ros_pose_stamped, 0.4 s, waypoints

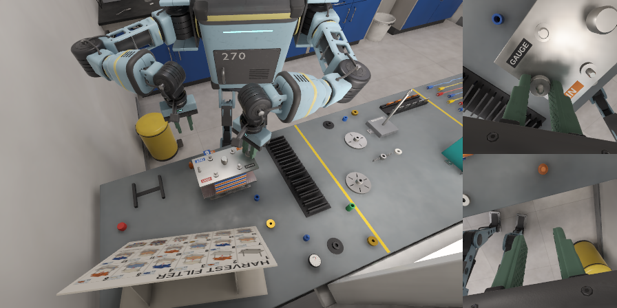R 400 -230 159, 1 0 -100, 33 -94 0, 32. L 510 -2 159, 3 -3 -100, -70 -72 0, 23. Base. Camera 916 -37 726, -57 -3 -82, -1 100 -4
right_pose: {position: {x: 0.3996, y: -0.2302, z: 0.1594}, orientation: {x: 0.986, y: 0.169, z: 0.003, w: 0.002}}
right_gripper: {position: 0.0317}
left_pose: {position: {x: 0.5104, y: -0.0023, z: 0.1588}, orientation: {x: 0.926, y: -0.376, z: 0.020, w: 0.008}}
left_gripper: {position: 0.0226}
base: {forward: 0.0000, left: 0.0000, turn_left: 0.000}

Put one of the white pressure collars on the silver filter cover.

right_pose: {position: {x: 0.3996, y: -0.2301, z: 0.1594}, orientation: {x: 0.986, y: 0.169, z: 0.003, w: 0.002}}
left_pose: {position: {x: 0.5106, y: -0.0022, z: 0.1508}, orientation: {x: 0.926, y: -0.376, z: 0.020, w: 0.008}}
left_gripper: {position: 0.0004}
base: {forward: -0.0002, left: 0.0001, turn_left: 0.000}
